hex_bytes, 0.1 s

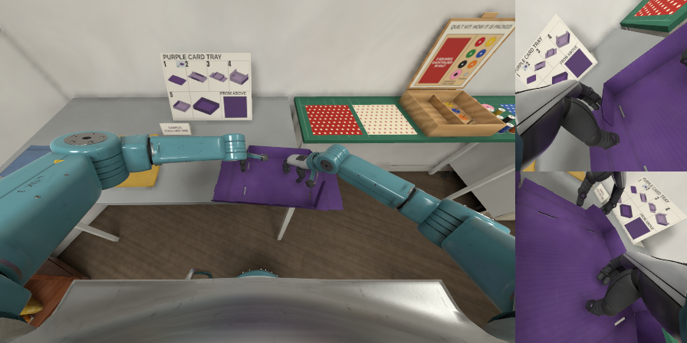R 142 583 388, 0 100 0, -63 0 77, 44, tips 14 17 124, 21 77 125, 4 76 125. L -59 533 421, 0 100 1, 10 1 -99, 62, tips 15 -8 124, 21 -85 125, 4 -86 125. Base. Head 0 55. Camera 600, 0 82 57, 100 0 0

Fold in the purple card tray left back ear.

80080080080080080092380080080080080080080080080086980B80580D8047EB58B800800800800800800800800800800800800800800
